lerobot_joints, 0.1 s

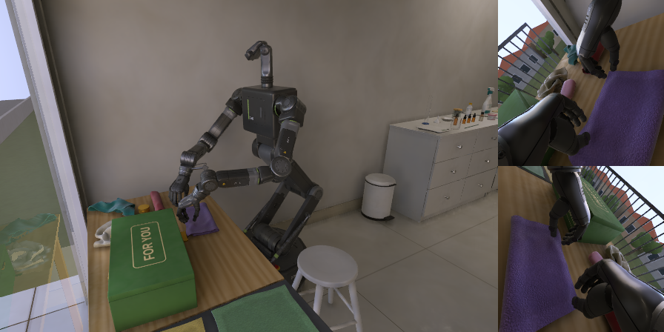R joints 44 8 -56 72 27 -58 18, 544 35 749, 1 0 -100, 84 54 0, 13, tips 15 33 124, 21 61 126, 4 61 125, -13 62 122, -27 63 110. L joints 40 26 -36 69 59 -59 -31, 569 182 748, 0 0 -100, -69 72 0, 18, tips 14 -30 124, 21 -64 125, 4 -63 125, -13 -63 122, -28 -66 109. Torso joints 297. Base. Camera 1001 1274 1419, -53 -77 -35, -82 57 -1
{"right_j1.pos": 44.3, "right_j2.pos": 7.6, "right_j3.pos": -55.6, "right_j4.pos": 72.4, "right_j5.pos": 26.6, "right_j6.pos": -57.7, "right_j7.pos": 17.9, "right_grip.pos": 14, "right_thumb_x.pos": 15.2, "right_thumb_y.pos": 32.7, "right_thumb_z.pos": 124.5, "right_index_x.pos": 21.3, "right_index_y.pos": 61.0, "right_index_z.pos": 125.8, "right_middle_x.pos": 3.7, "right_middle_y.pos": 61.3, "right_middle_z.pos": 125.4, "right_ring_x.pos": -12.6, "right_ring_y.pos": 61.8, "right_ring_z.pos": 121.6, "right_little_x.pos": -27.5, "right_little_y.pos": 63.3, "right_little_z.pos": 109.6, "left_j1.pos": 40.3, "left_j2.pos": 26.3, "left_j3.pos": -36.2, "left_j4.pos": 69.4, "left_j5.pos": 58.5, "left_j6.pos": -59.0, "left_j7.pos": -31.3, "left_grip.pos": 19, "left_thumb_x.pos": 14.5, "left_thumb_y.pos": -29.9, "left_thumb_z.pos": 123.8, "left_index_x.pos": 21.3, "left_index_y.pos": -63.7, "left_index_z.pos": 125.3, "left_middle_x.pos": 3.8, "left_middle_y.pos": -62.7, "left_middle_z.pos": 125.1, "left_ring_x.pos": -12.8, "left_ring_y.pos": -63.4, "left_ring_z.pos": 121.7, "left_little_x.pos": -28.0, "left_little_y.pos": -65.7, "left_little_z.pos": 109.1, "t1.pos": 297.3, "forward.pos": 0.0, "left.pos": 0.0, "turn_left.pos": 0.0}

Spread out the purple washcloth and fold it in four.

{"right_j1.pos": 44.7, "right_j2.pos": 8.2, "right_j3.pos": -55.7, "right_j4.pos": 71.7, "right_j5.pos": 30.0, "right_j6.pos": -56.1, "right_j7.pos": 14.1, "right_grip.pos": 19, "right_thumb_x.pos": 15.2, "right_thumb_y.pos": 28.4, "right_thumb_z.pos": 124.5, "right_index_x.pos": 21.3, "right_index_y.pos": 65.3, "right_index_z.pos": 125.8, "right_middle_x.pos": 3.7, "right_middle_y.pos": 65.0, "right_middle_z.pos": 125.4, "right_ring_x.pos": -12.6, "right_ring_y.pos": 65.5, "right_ring_z.pos": 121.6, "right_little_x.pos": -27.5, "right_little_y.pos": 68.1, "right_little_z.pos": 109.6, "left_j1.pos": 40.5, "left_j2.pos": 26.3, "left_j3.pos": -36.1, "left_j4.pos": 68.5, "left_j5.pos": 59.9, "left_j6.pos": -58.9, "left_j7.pos": -34.0, "left_grip.pos": 26, "left_thumb_x.pos": 15.0, "left_thumb_y.pos": -25.2, "left_thumb_z.pos": 124.3, "left_index_x.pos": 21.3, "left_index_y.pos": -68.4, "left_index_z.pos": 125.2, "left_middle_x.pos": 3.8, "left_middle_y.pos": -68.9, "left_middle_z.pos": 125.0, "left_ring_x.pos": -12.8, "left_ring_y.pos": -69.1, "left_ring_z.pos": 121.6, "left_little_x.pos": -27.5, "left_little_y.pos": -71.4, "left_little_z.pos": 109.1, "t1.pos": 297.3, "forward.pos": 0.0, "left.pos": 0.0, "turn_left.pos": 0.0}
